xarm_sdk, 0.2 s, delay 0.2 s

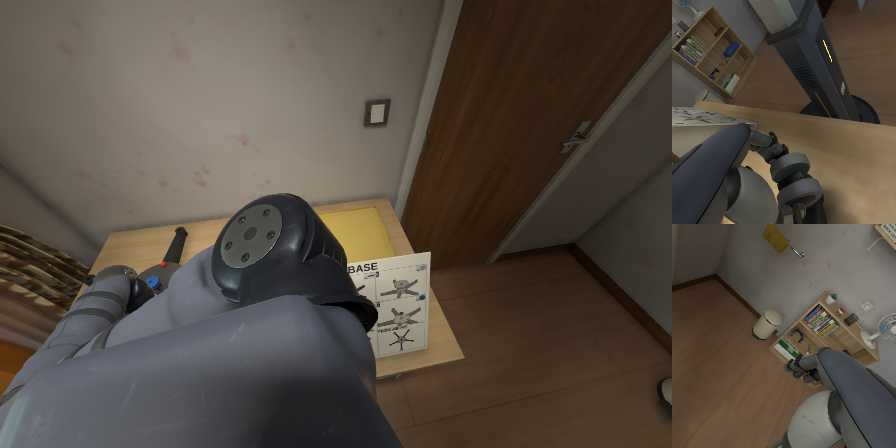R 462 -312 532, 0 0 -100, 100 0 0, 96, tips 15 -12 123, 21 106 124, 4 106 125, -13 107 122, -28 104 102. L -233 380 98, -4 -1 -100, -67 74 2, 40, tips 15 -19 124, 24 -74 125, 7 -74 125, -10 -43 56, -22 -42 51. Base. Head 72 48. Camera 75 75 769, 21 63 -74, 95 -32 0
right.set_servo_cartesian([462.2, -311.7, 532.3, 180.0, 0.0, 90.0])
right.set_gripper_position(850)
right.move_thumb(14.9, -12.0, 123.1)
right.move_index(21.1, 105.6, 124.2)
right.move_middle(3.9, 106.3, 125.3)
right.move_ring(-12.5, 106.7, 121.6)
right.move_little(-28.2, 104.4, 102.2)
left.set_servo_cartesian([-232.6, 380.3, 97.5, 178.7, -2.2, -137.9])
left.set_gripper_position(355)
left.move_thumb(15.3, -18.8, 124.3)
left.move_index(24.5, -73.7, 125.4)
left.move_middle(7.1, -74.1, 125.4)
left.move_ring(-10.3, -42.7, 55.7)
left.move_little(-21.9, -42.3, 50.8)
base.move(0.0, 0.0, 0.0)
head.move(71.6, 48.0)

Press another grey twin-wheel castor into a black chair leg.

right.set_servo_cartesian([462.4, -312.1, 532.0, 180.0, 0.0, 90.0])
left.set_servo_cartesian([-231.6, 379.9, 91.8, 178.7, -2.2, -138.0])
left.set_gripper_position(222)
left.move_thumb(20.0, -55.8, 111.2)
left.move_index(22.1, -53.7, 120.4)
left.move_middle(5.9, -54.1, 118.4)
left.move_ring(-10.4, -43.0, 55.3)
left.move_little(-21.3, -41.8, 51.4)
